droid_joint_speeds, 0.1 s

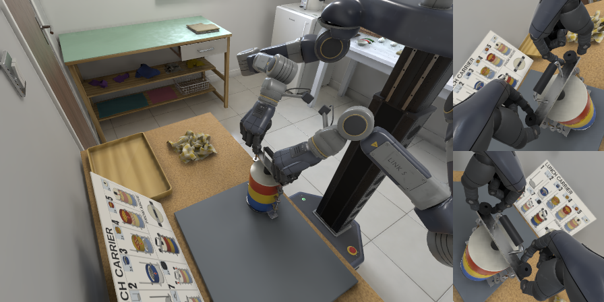R joints 51 67 -83 124 48 -82 44, 423 -107 208, 0 0 -100, 92 39 0, 15, tips 7 23 124, 24 62 126, 6 45 70, -10 42 62, -22 40 56. L joints 34 60 -76 116 43 -85 38, 433 33 207, 0 0 -100, -85 52 0, 11, tips 15 -26 124, 16 -59 126, 6 -45 63, -10 -42 56, -22 -42 51. Torso joints 578. Base. Camera 782 318 707, -37 -62 -69, -87 49 2

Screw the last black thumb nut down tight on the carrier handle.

[0.00, 0.00, 0.00, 0.00, 0.00, 0.00, 0.00, 0.96, 0.020, 0.027, 0.002, -0.010, -0.028, 0.000, 0.000, 0.000, 0.000, 0.000, 0.000, 0.000, 0.000, 0.000, 0.000, 0.00, 0.00, 0.00, 0.00, 0.00, 0.00, 0.00, 1.00, 0.000, 0.000, 0.000, 0.000, 0.000, 0.000, 0.000, 0.000, 0.000, 0.000, 0.000, 0.000, 0.000, 0.000, 0.000, 0.000, 0.000, 0.000, 0.00]
